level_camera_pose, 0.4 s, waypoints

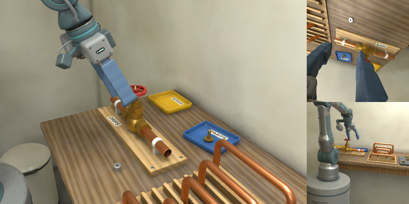R -84 291 622, 37 92 14, -47 6 88, 67. Camera 458, 0 46 89, 100 0 0
R479573405537592514453506588067

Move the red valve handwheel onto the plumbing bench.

R485568426496599513452487587067
